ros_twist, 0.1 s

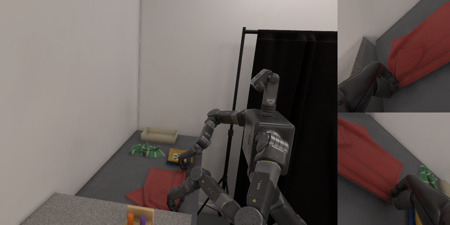R 400 -169 34, 0 0 -100, 100 0 0, 0, tips 15 37 125, 22 51 126, 3 49 126, -12 48 122, -28 49 109. L 400 216 34, 0 0 -100, -100 0 0, 0, tips 15 -36 125, 21 -50 125, 5 -51 127, -12 -47 122, -27 -49 110. Base. Camera 307 1186 760, 15 -96 -26, -98 -17 6

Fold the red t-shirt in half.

right_twist: {linear: {x: -0.037, y: 0.001, z: -0.009}, angular: {x: 0.00, y: 0.00, z: 0.00}}
right_gripper: {position: 0.000}
right_thumb: {thumb_x: 0.000, thumb_y: 0.000, thumb_z: 0.000}
right_index: {index_x: 0.000, index_y: 0.000, index_z: 0.000}
right_middle: {middle_x: 0.000, middle_y: 0.000, middle_z: 0.000}
right_ring: {ring_x: 0.000, ring_y: 0.000, ring_z: 0.000}
right_little: {little_x: 0.000, little_y: 0.000, little_z: 0.000}
left_twist: {linear: {x: -0.035, y: 0.001, z: -0.009}, angular: {x: 0.00, y: 0.00, z: 0.00}}
left_gripper: {position: 0.000}
left_thumb: {thumb_x: 0.000, thumb_y: 0.000, thumb_z: 0.000}
left_index: {index_x: 0.000, index_y: 0.000, index_z: 0.000}
left_middle: {middle_x: 0.000, middle_y: 0.000, middle_z: 0.000}
left_ring: {ring_x: 0.000, ring_y: 0.000, ring_z: 0.000}
left_little: {little_x: 0.000, little_y: 0.000, little_z: 0.000}
cmd_vel: {linear: {x: 0.000, y: 0.000}, angular: {z: 0.00}}
